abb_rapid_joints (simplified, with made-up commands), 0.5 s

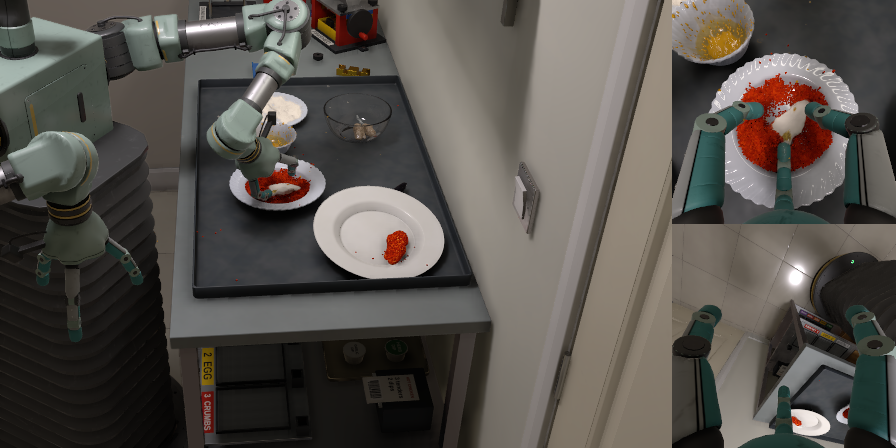R joints 113 61 -93 113 -117 127 68, 417 -322 228, 0 0 -100, -50 86 0, 142, tips 0 -82 147, 71 41 147, -71 41 147. L joints 103 38 -125 132 -148 131 74, 363 332 61, 2 66 -75, 87 35 33, 58, tips 0 36 147, 30 -17 147, -36 -20 147. Torso joints 378. Base. Camera 1189 -1067 1108, -35 73 -59, 89 46 3
T_ROB_R: MoveAbsJ [113.5,60.9,-92.9,112.8,-117.5,126.8,68.2], v10, fine, tool0;
T_ROB_R: g_MoveTo 142.1;
T_ROB_R: Set_thumb [0.0,-82.1,146.6];
T_ROB_R: Set_index [70.7,40.8,146.7];
T_ROB_R: Set_middle [-70.7,40.8,146.7];
T_ROB_L: MoveAbsJ [102.6,38.2,-125.5,131.8,-148.4,131.4,73.9], v10, fine, tool0;
T_ROB_L: g_MoveTo 58.2;
T_ROB_L: Set_thumb [0.0,35.5,146.8];
T_ROB_L: Set_index [30.0,-17.3,146.9];
T_ROB_L: Set_middle [-35.7,-20.4,147.1];
Set_torso [378.3];
Set_base [0.0,0.0,0.0];

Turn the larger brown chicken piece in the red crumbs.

T_ROB_R: MoveAbsJ [113.4,60.9,-93.0,112.7,-117.5,126.7,68.0], v10, fine, tool0;
T_ROB_R: Set_thumb [0.0,-82.6,146.6];
T_ROB_L: MoveAbsJ [98.7,67.3,-103.0,130.9,-125.6,105.0,58.8], v300, fine, tool0;
T_ROB_L: g_MoveTo 58.4;
T_ROB_L: Set_thumb [0.0,36.8,146.7];
T_ROB_L: Set_index [31.8,-18.3,146.8];
T_ROB_L: Set_middle [-32.5,-18.7,147.0];
Set_base [0.0,-0.2,0.0];
